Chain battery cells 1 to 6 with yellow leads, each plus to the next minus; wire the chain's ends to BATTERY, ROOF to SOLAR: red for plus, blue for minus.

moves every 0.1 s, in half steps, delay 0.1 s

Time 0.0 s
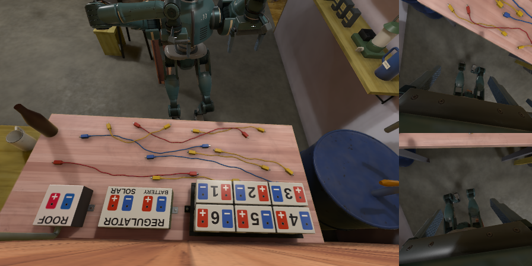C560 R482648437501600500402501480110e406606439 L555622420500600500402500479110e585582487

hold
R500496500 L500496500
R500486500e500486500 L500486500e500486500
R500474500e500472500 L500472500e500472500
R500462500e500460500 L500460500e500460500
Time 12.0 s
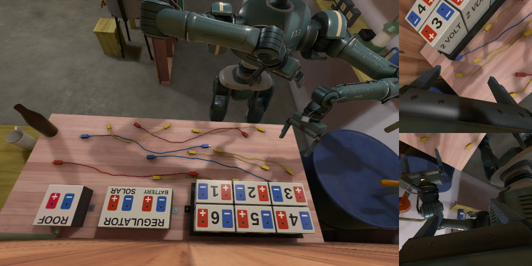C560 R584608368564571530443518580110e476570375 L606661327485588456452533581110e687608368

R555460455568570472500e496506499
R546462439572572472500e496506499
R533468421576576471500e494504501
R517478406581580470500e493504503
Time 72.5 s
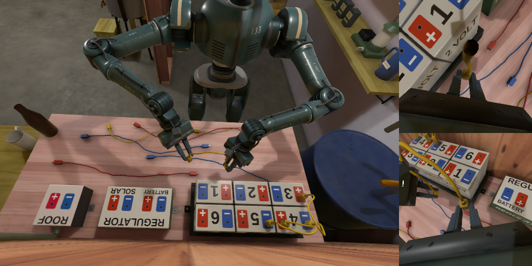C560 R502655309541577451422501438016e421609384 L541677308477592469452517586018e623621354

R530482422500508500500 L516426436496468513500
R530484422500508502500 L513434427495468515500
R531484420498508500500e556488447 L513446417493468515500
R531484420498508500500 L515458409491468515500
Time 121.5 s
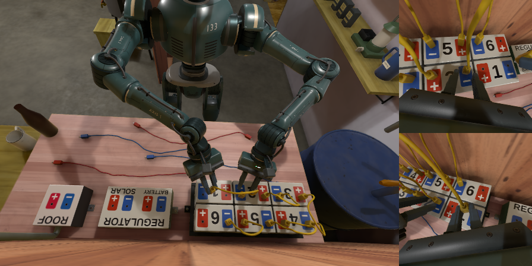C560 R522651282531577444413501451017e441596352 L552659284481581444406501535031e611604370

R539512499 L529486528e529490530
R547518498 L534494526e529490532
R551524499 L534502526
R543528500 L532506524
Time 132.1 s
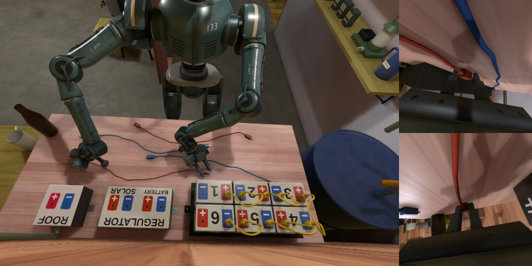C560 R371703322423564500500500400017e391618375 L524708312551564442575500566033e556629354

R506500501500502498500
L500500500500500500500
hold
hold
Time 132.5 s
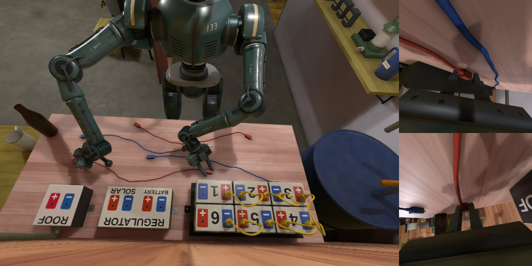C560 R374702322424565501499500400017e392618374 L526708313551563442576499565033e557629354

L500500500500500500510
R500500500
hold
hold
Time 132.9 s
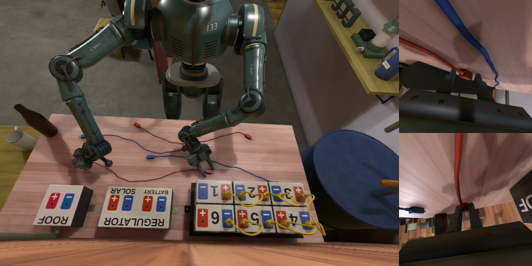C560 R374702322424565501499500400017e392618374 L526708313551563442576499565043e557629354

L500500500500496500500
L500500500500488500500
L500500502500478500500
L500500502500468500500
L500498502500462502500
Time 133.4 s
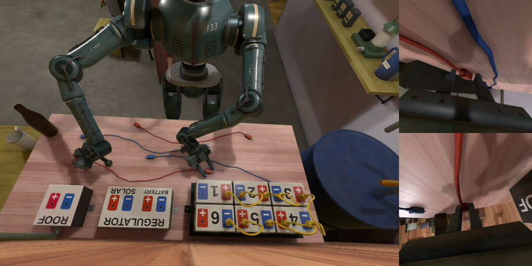C560 R374702322424565501499500400017e392618374 L526708313556563446570499572043e555630354

L499500504500460502500
L500500502498462500500
L500500502498464500500
L500498502500472500500
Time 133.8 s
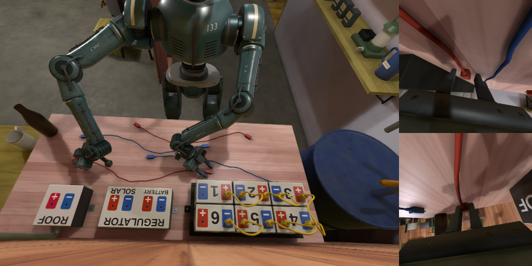C560 R374702322424565501499500400017e392618374 L526708313568563464547500588043e548634356

L500498502500486500500
L500500502500494500500
L500500500
hold
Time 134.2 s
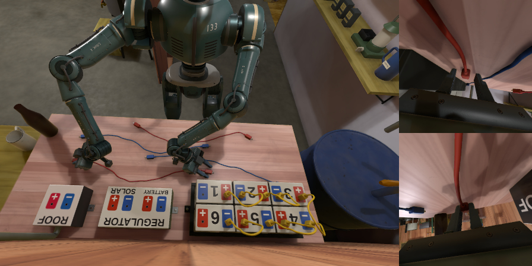C560 R374702322424565501499500400017e392618374 L526708314573563473534500594043e544636358

hold
L502502500500502500460e501492496
L504502499500502500460
L502502498500500500463
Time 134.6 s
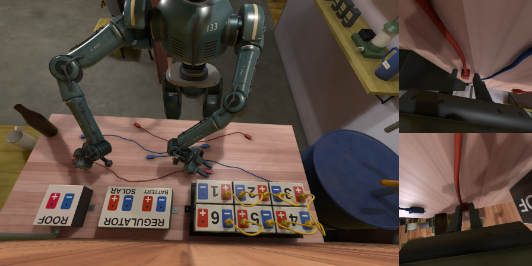C560 R374702322424565501499500400017e392618374 L526708314573563473535500594032e544635358

hold
hold
hold
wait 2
R505494497498500498500 L500496502499498504500
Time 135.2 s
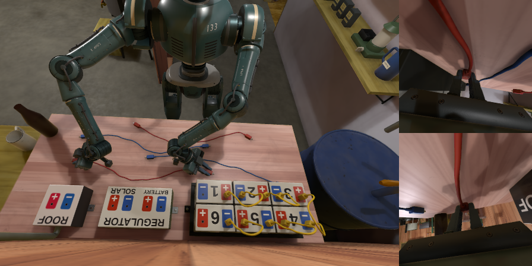C560 R374702322424565501499500400017e392618374 L526708313573563473534500594017e543635357

R509488494497502495500 L499490504497496508500
R521478486494506489500 L499478504492492513500
R530468479491510484500 L495464505489486518500
R540460473489512482500 L495450503486482522500
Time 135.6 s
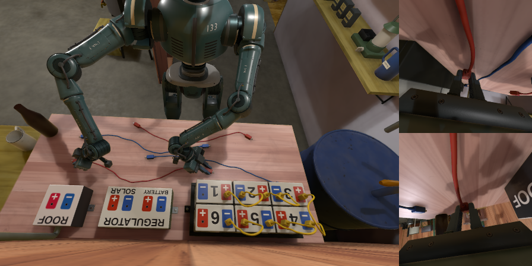C560 R377699320428569501496497400017e391616375 L526705314569567473530507595017e547633356

R546458470487512479500 L494440501484480523500
R549460466486514477500 L495436495483480525500
R549460466486514477500 L496434489483480527500
R551462465488514477500 L495434483483480525500
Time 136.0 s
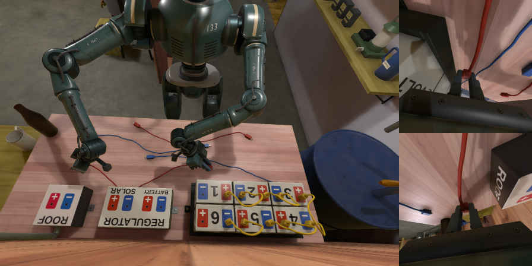C560 R387690313439579500485489402017e391612374 L525692314560576474514523596017e557626353

R551462465486512477500 L496434479483478525500
R551464465486512477500 L495436473483478525500
R551466465486514477500e510486490 L498438469483478525500
R552466463486514477500e512482488 L496440467485478526500
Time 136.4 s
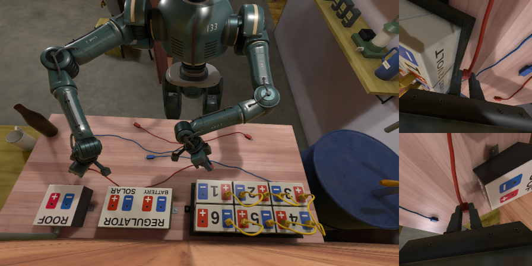C560 R398682306453588497473483405017e392610373 L524678309548583472493536593017e565620351

R552466463486514475500 L496442465485478526500
R553468465486514475500 L495444460483478525500
R554468463486514477500 L493446458483478525500e513474498
R555468463486512477500 L496446457483478525500
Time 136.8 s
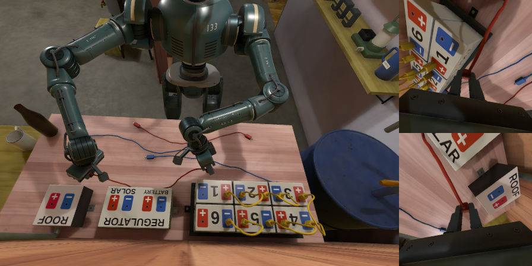C560 R409675298469595492460480411017e394607370 L523666301537588469470543585017e569615351

R555468463486512477500 L496448455483478525500
R554470463486514477500 L494450452485478526500
R555472463486514477500 L493452450485476524500
R555474463488514477500 L493456448485476524500
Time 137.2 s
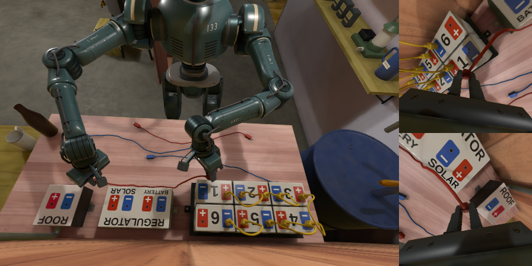C560 R421668290484598485448479417017e398606368 L522655291526590464449544573017e571611351

R557474464486512477500 L492456446483476525500
R557474464486512477500 L492458444483476525500
R557476464486514477500 L490462443485476526500
R559478464486514477500e519498487 L488466441485476524500
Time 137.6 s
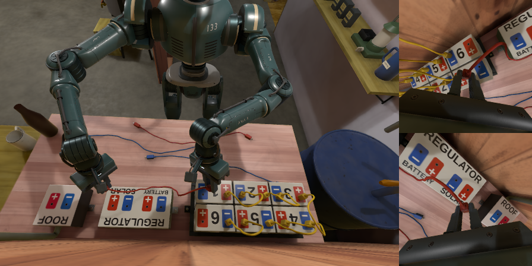C560 R433663283499597476437481425017e401606365 L521646279517589458429540557017e568608350

R559480466486514477500e516496489 L489470439485476524500
R561484466486512477500 L487474439485476526500
R558492470486512477500 L484484440485476526500
R557504476486514477500 L483496446485476524500
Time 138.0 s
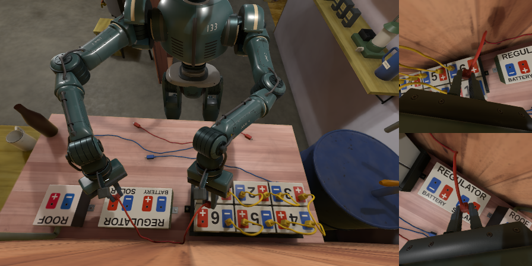C560 R446659276512593466427486433017e405607363 L518640266508587451413531539017e561606350

R552520483486514477500 L486514457485476524500
R547536490486512477500 L489534472485476526500
R539550497486512477500 L493550484485476526500e522534500
R535558500486514477500 L497560495487476524500
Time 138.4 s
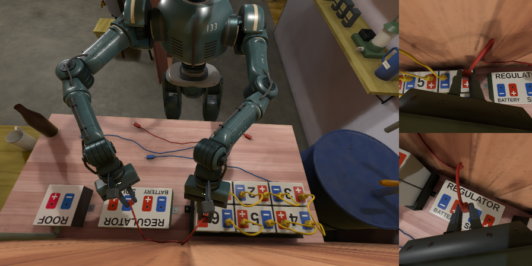C560 R457665273524586455419492442017e406612362 L515644258503582443404517520017e556608350

R530560503487512479500 L500564502488476522500
R526554505491510482500 L500558502491480519500
R518542503492506486500 L500546502493486515500
R510528500495504493500e502514502 L500528502
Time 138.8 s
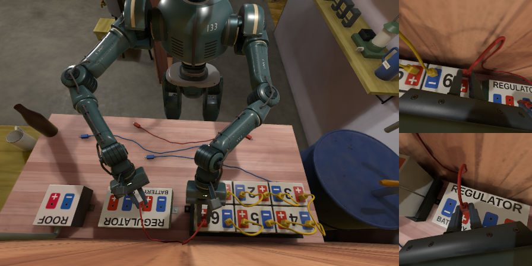C560 R463676273531579447413500450017e404620365 L515657258500577436400503504017e562617351

R504516501e502502498 L502516500498498502500
L500506500
hold
R498500500
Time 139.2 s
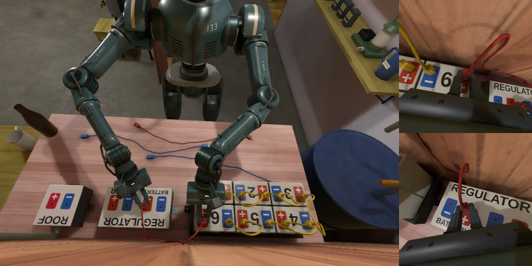C560 R464679273532577445413501451017e404622365 L515660258500576435400501502017e563620351

hold
L500500500
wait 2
R500510500 L502510500502498500500
R502518498 L502520500502496500500
R502522498 L502522500
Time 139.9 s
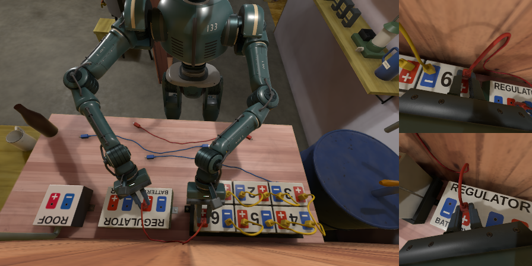C560 R464681273532577445413501451017e405623365 L515661259500577436400501501017e563621351

R500518500 L502520500
R497516504 L504516503
R497522506 L503522505
R497540504 L504544503
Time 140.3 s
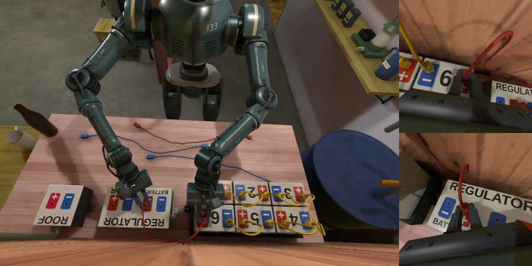C560 R464683273532576444413501451017e405624365 L515664259500576435400501501017e563622352

R498558502 L502566500
R497564504 L502572502
R498564502 L502572500
R498540500511500504500 L500542498
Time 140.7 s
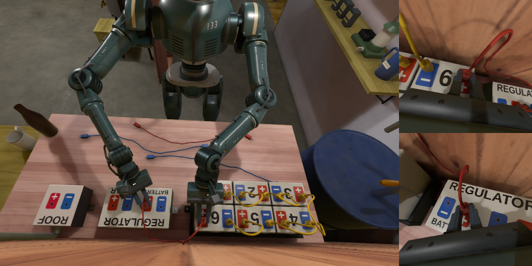C560 R464684273533573441413500451017e406626366 L516666259500572431400501501017e563625353

R500510500 L500510498
R500504500 L500504498
R500502500 L500502500
hold
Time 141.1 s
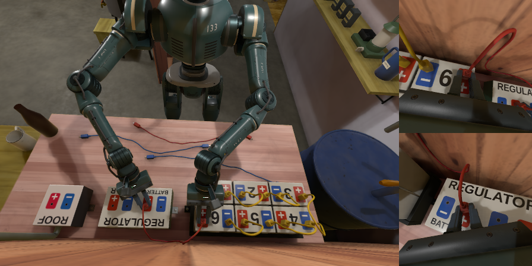C560 R464685273532576444413501451017e406626365 L516666259501576435400501500017e562624352

L500502500
R500502500502500500514 L500502500500500500514
hold
hold
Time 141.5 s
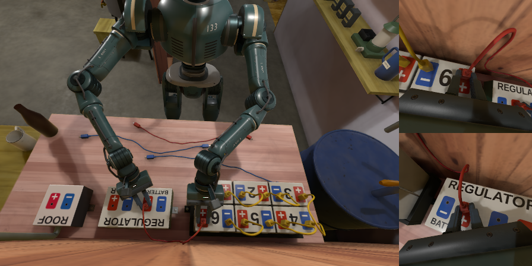C560 R464685273532577445413501451023e406626365 L516666259501576435400501500026e562624352

R500500500
R500498500 L500498500
R497492504 L500494502e506490499
R497484508 L501484508
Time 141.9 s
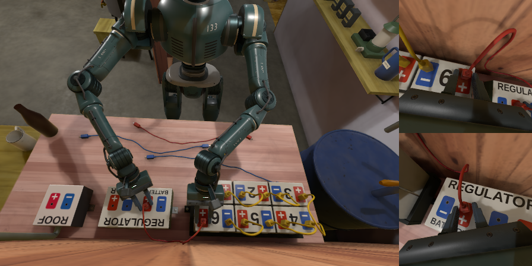C560 R464685273532577445413501451031e406626365 L516666259501576436400501500031e562624352

R494472511502498502500e485478503 L501464514
R494460513503494507500e486468501 L500444522502502500500
R491450515506490513500 L500424524500506500500
R491448515509488518500 L501414529500506500500
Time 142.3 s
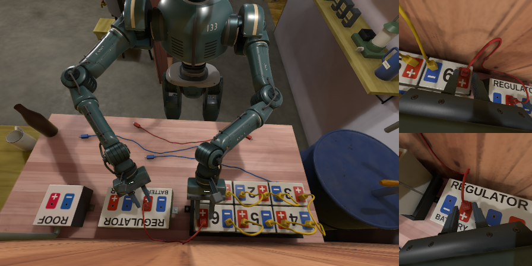C560 R463678275531579447414499449031e403622366 L516657262500577436400501501031e566620352

R494446511512486523500 L505422538500506500500
R494446509514484525500 L509440548502508500500
R496446511514482525500 L519474560502508500500
R496448513512484523500 L530506569500508500500
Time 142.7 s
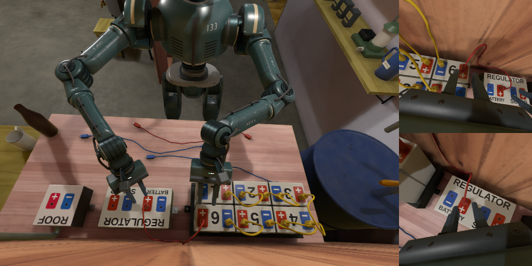C560 R461667278522587457421490439031e404614364 L517641271496577436400501507031e574615352

R495454515512484523500 L539538574500508500500e580526529
R494460521512484525500 L548558574500508500500
R494474531512482525500 L553570569502508500500
R495490540512482525500e504470499 L556576563502508500500
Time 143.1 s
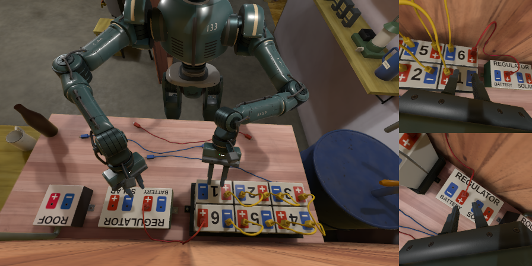C560 R460657282511594467432483429031e408606361 L526650286492576436401501513031e591620358

R494506546514484525500e502482500 L558576559502508500500
R495514548514484525500e502490500 L559578555500506500500
R495524548514484525500e502496500 L560578550500506500500
R496528546512484525500e504496499 L560580548500508500500
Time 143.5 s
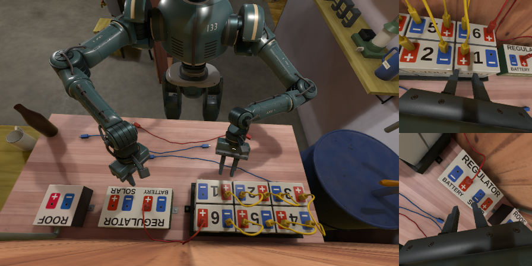C560 R458658292497597476445479419031e408602361 L538666299489576436402501518031e607627370

R496530546512484523500 L563578542500508500500
R496532546514482523500 L564582538500508500500
R496534544514482525500 L565582532500506500500e542500559
R496536542512484525500 L566582528502506500500
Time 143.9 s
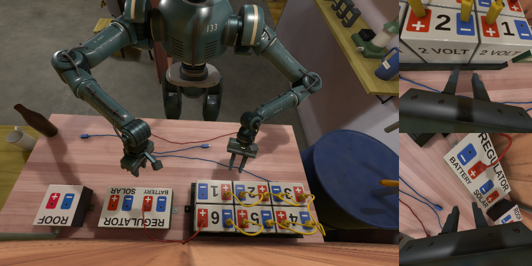C560 R457665302483597484460478411031e409602360 L551683308485576437403501524031e619631384

R497536540512484525500 L567582520500506500500
R496536542514484525500 L564580516500508500500
R497536540512484525500 L553572510500506500500
R495538540512482525500 L540560503500504500500
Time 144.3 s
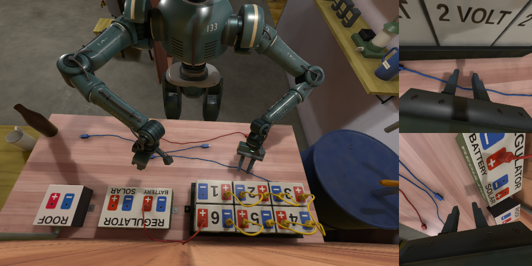C560 R456672310467594489475480405031e413603359 L565700312482577438404501529031e625631394

R495538540514482523500 L524544504
R497538540514484523500 L510528510
R497538540512484525500 L502516525
R495538538512484525500 L501506539
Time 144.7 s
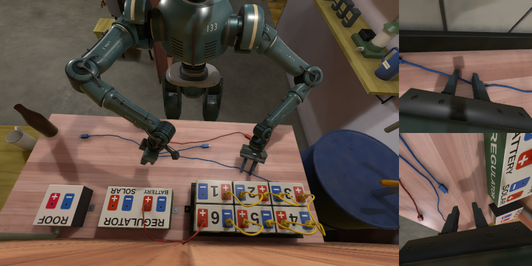C560 R455680319452587492491486401031e417606357 L569708314481576438405501531031e625633397

R495538538512484525500 L501506559
R497538538512484525500e532516492 L502506569
R498536534512484523500e534516492 L501506571
R497532530511486520500 L500506567
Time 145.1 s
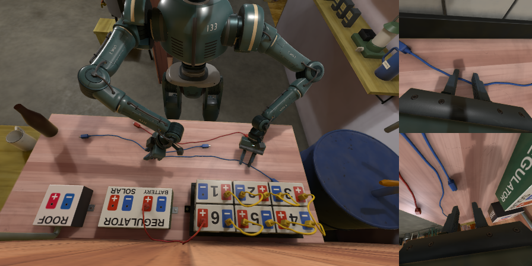C560 R454689327438578492505494400031e424611355 L569708326481576438405502531031e628632403

R498526522508490514500 L499506551
R499516514504494509500 L500504535
R499506506 L500504520
hold
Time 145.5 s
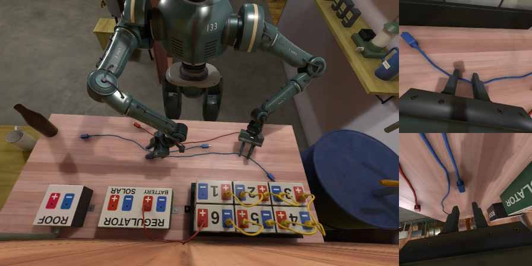C560 R454693331431572491512499401031e429614354 L569708335481576438405502531031e631630409

hold
hold
R502496500 L502504502503502496500
R502492500 L502500500503506492500
R500486500 L504494499504512487500
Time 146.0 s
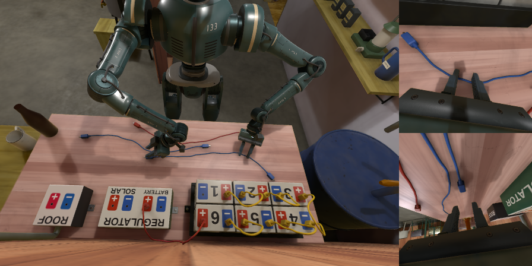C560 R454693331431572491512499401031e429614354 L569708335481577439405503532030e631629409

R500484500 L507488495503516482500
R500488500 L510484492504520476500
L512482490505524472500
R500510500 L512482488505526472500
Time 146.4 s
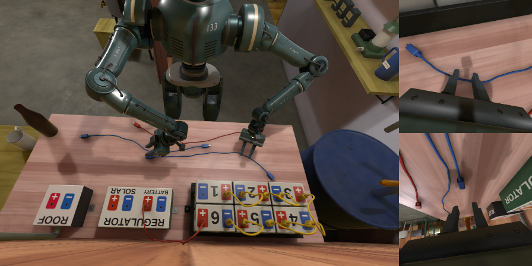C560 R454690331431572491512499401031e428613354 L571705334486581443412515544031e631627407

R500522500 L514484488505526472500
R500530500 L514484488505526472500
R500532500500498500500 L514486488505526470500
R500530500 L514486488505526470500
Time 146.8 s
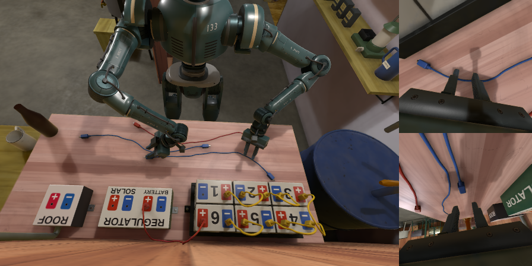C560 R454695331431572491512499401031e429615354 L574702331492585449426530561031e631625404

R500524500 L517488487505526472500
R500516500 L517488487505524472500e495492481
R500508500 L517488487503524472500e494490479
L517488487503526472500
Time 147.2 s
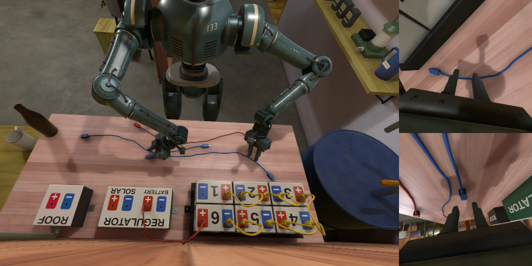C560 R454699331431572491513499401031e430618354 L578699329502588453446541574031e630624400

L517490487505526470500
L517490485505526470500
L517490485505524472500
L519492485505524472500
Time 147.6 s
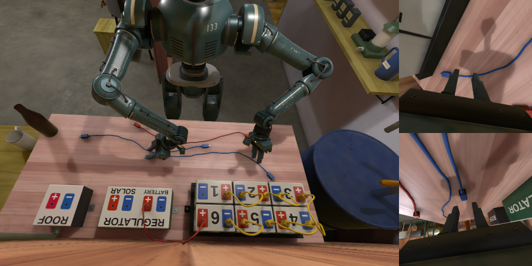C560 R454699331431572491513499401031e430619354 L581697326512588455471547584031e628622396

L517492485505526472500
L519492485503526472500
L519494485503524472500
L517496487505524472500
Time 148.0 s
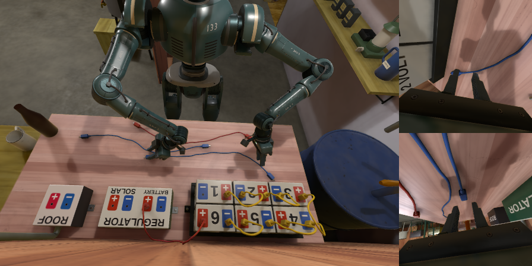C560 R454699331431572491513499401031e430619354 L585695323521587455497547588031e627622393

L517494485505526470500
L519494483503526470500
L519496485503524472500
L517496485505524472500
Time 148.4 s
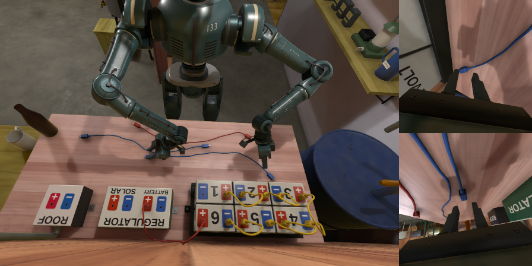C560 R454699331431572491513499401031e430619354 L589694319531583453523542588031e626622390

L517498485505526472500
L519500485505526472500
L519500485505524472500
L517502485503524472500
